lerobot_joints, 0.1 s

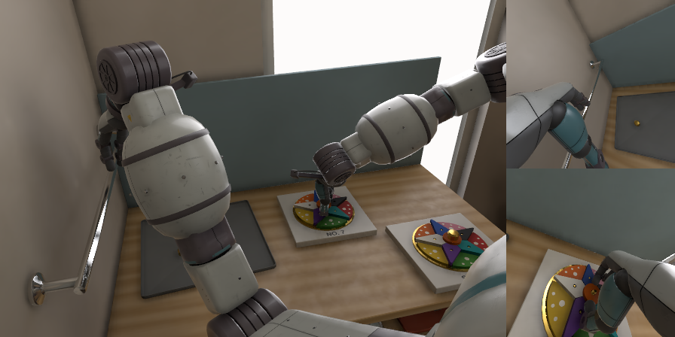R joints 89 64 -112 112 38 -83 122, 589 -436 43, 1 -3 -100, 51 -86 3, 22, tips 24 29 133, 25 87 135, 9 55 86. L joints 54 -10 -6 106 -10 -115 3, 722 71 360, 0 0 -100, -100 0 0, 119, tips 21 14 152, 30 -130 154, 6 -130 154. Torso joints 561. Base. Camera 104 377 723, 60 -63 -50, -74 -67 -5
{"right_j1.pos": 89.3, "right_j2.pos": 64.4, "right_j3.pos": -111.6, "right_j4.pos": 111.9, "right_j5.pos": 38.0, "right_j6.pos": -82.8, "right_j7.pos": 122.2, "right_grip.pos": 18, "right_thumb_x.pos": 24.0, "right_thumb_y.pos": 28.5, "right_thumb_z.pos": 133.0, "right_index_x.pos": 25.1, "right_index_y.pos": 86.9, "right_index_z.pos": 135.0, "right_middle_x.pos": 8.8, "right_middle_y.pos": 54.9, "right_middle_z.pos": 85.8, "left_j1.pos": 53.9, "left_j2.pos": -10.4, "left_j3.pos": -6.2, "left_j4.pos": 105.8, "left_j5.pos": -10.3, "left_j6.pos": -115.0, "left_j7.pos": 3.3, "left_grip.pos": 100, "left_thumb_x.pos": 21.4, "left_thumb_y.pos": 13.6, "left_thumb_z.pos": 151.9, "left_index_x.pos": 29.9, "left_index_y.pos": -129.6, "left_index_z.pos": 153.6, "left_middle_x.pos": 5.8, "left_middle_y.pos": -130.1, "left_middle_z.pos": 154.5, "t1.pos": 561.3, "forward.pos": 0.0, "left.pos": 0.0, "turn_left.pos": 0.0}

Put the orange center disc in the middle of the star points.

{"right_j1.pos": 89.3, "right_j2.pos": 64.3, "right_j3.pos": -111.7, "right_j4.pos": 111.8, "right_j5.pos": 37.9, "right_j6.pos": -82.7, "right_j7.pos": 122.2, "right_grip.pos": 20, "right_thumb_x.pos": 24.0, "right_thumb_y.pos": 27.5, "right_thumb_z.pos": 133.0, "right_index_x.pos": 25.1, "right_index_y.pos": 87.8, "right_index_z.pos": 135.0, "right_middle_x.pos": 8.9, "right_middle_y.pos": 54.4, "right_middle_z.pos": 86.1, "left_j1.pos": 54.1, "left_j2.pos": -10.4, "left_j3.pos": -6.2, "left_j4.pos": 105.8, "left_j5.pos": -10.3, "left_j6.pos": -115.0, "left_j7.pos": 3.3, "left_grip.pos": 100, "left_thumb_x.pos": 21.4, "left_thumb_y.pos": 13.5, "left_thumb_z.pos": 151.9, "left_index_x.pos": 30.0, "left_index_y.pos": -129.6, "left_index_z.pos": 153.6, "left_middle_x.pos": 5.8, "left_middle_y.pos": -130.1, "left_middle_z.pos": 154.5, "t1.pos": 561.0, "forward.pos": -0.1, "left.pos": 0.1, "turn_left.pos": 0.0}
